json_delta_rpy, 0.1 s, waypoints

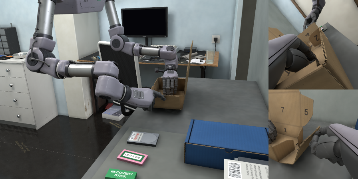R 450 -240 903, 2 64 -77, 95 24 22, 0, tips 32 78 94, 26 110 121, 5 40 64, -11 37 59, -27 36 55. L 455 4 854, 10 -47 -88, -17 86 -48, 0, tips 15 -51 122, 21 -56 126, 5 -51 124, -11 -51 122, -29 -52 109. Base. Camera 753 -1077 1297, -38 86 -34, 92 38 -5

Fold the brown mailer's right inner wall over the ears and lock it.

{"right": {"position": {"x": -0.5, "y": -0.5, "z": 1.0}, "rotation": {"roll": 0.0, "pitch": -0.2, "yaw": 0.2}, "thumb": {"thumb_x": 0.0, "thumb_y": -0.1, "thumb_z": 0.0}, "index": {"index_x": 0.2, "index_y": 0.2, "index_z": 0.0}, "middle": {"middle_x": 0.0, "middle_y": 0.0, "middle_z": 0.1}, "ring": {"ring_x": 0.2, "ring_y": -0.3, "ring_z": -0.3}, "little": {"little_x": 0.3, "little_y": -0.5, "little_z": 0.5}}, "left": {"position": {"x": -4.3, "y": 0.2, "z": -9.3}, "rotation": {"roll": 0.5, "pitch": 0.8, "yaw": -0.1}, "thumb": {"thumb_x": 4.0, "thumb_y": -23.4, "thumb_z": -13.2}, "index": {"index_x": -1.9, "index_y": 18.8, "index_z": -8.0}, "middle": {"middle_x": 0.0, "middle_y": 9.1, "middle_z": -3.1}, "ring": {"ring_x": -0.4, "ring_y": 0.1, "ring_z": 0.0}, "little": {"little_x": -0.2, "little_y": -0.8, "little_z": -0.1}}, "base": {"forward": -0.1, "left": -0.6, "turn_left": 0.0}}
